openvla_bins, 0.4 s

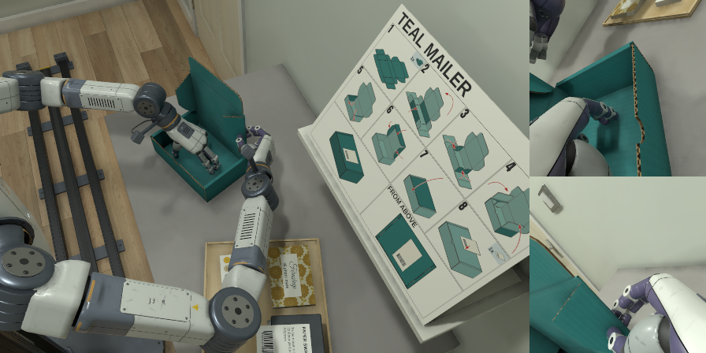R -60 -103 1217, -64 -38 67, 74 -56 37, 4, tips 16 43 119, 22 62 123, 6 63 122, -10 40 60, -21 40 54. L -197 -40 1327, 3 56 83, -91 -33 25, 96, tips 15 13 122, 23 -105 124, 6 -109 125, -10 -41 66, -21 -39 60. Base. Camera 1096, 0 -55 -83

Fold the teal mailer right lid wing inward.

126 124 130 128 128 128 0 129 139 123 127 120 126 127 120 126 128 129 127 128 128 127 128 128 128 128 128 128 241 128 128 128 128 128 128 129 130 128 128 128 128 128 128 128 128 128 128
